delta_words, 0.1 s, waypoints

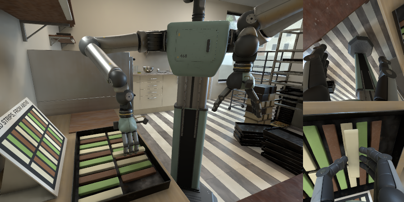R -92 397 618, 8 98 -16, 37 -18 -91, 27, tips 0 -23 144, 23 22 146, 0 22 147, -23 22 146. L 329 196 587, 0 100 0, -96 0 27, 126, tips 0 76 145, 23 -74 147, 0 -74 147, -23 -74 147. Base. Camera 472, 0 27 96, 100 -2 0

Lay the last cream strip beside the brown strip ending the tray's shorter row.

R right 49 down 5 near 87 tipaway 0 close 15t500503499i500498500m500499499r500498499 L right 0 tipaway 0 B500500500
